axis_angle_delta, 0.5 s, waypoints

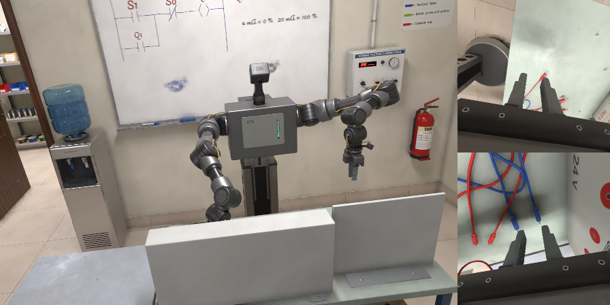R 671 -352 73, 2 -38 -93, 100 -8 6, 28. L 400 360 212, 0 0 -100, 100 0 0, 24. Base. Camera 1724 -261 960, -92 4 -39, 8 99 -9

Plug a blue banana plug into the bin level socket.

right position: 1.2 -0.6 -1.3; rotation: -0.09 -0.10 0.99 3.4
left position: 0.0 0.0 0.0
base: 0.0 0.0 0.0
